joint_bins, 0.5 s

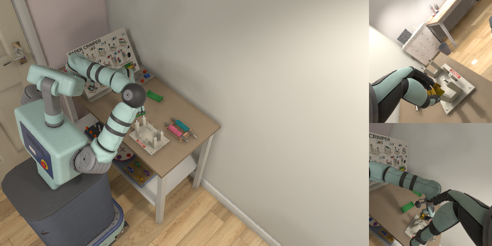R joints 145 37 -74 110 -116 115 -113, 337 63 374, 0 0 -100, 100 0 0, 81, tips 13 -10 103, 18 89 104, 3 90 105. L joints 76 34 -45 98 113 -91 8, 475 -23 151, 0 0 -100, 0 100 0, 15, tips 12 -26 105, 20 -54 105, 5 -54 105. Torso joints 196. Base. Camera -182 -836 1363, 50 38 -78, 68 -72 9

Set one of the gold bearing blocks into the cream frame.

128 128 128 128 128 128 128 255 128 128 128 128 128 128 128 128 128 124 115 120 124 111 137 128 2 128 128 128 128 128 128 128 128 128 128 128 128 128
